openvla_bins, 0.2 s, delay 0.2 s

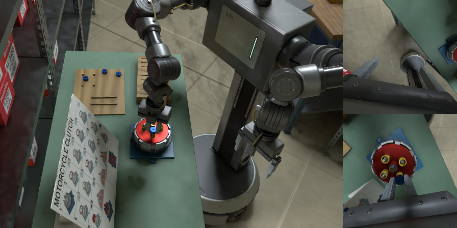R -66 55 1332, -9 66 74, 94 30 -15, 24. L 241 136 1065, -9 66 74, -62 -62 48, 110. Camera 1151, 9 -66 -74

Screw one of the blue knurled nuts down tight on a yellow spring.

128 128 128 136 68 61 89 128 128 128 128 128 128 255
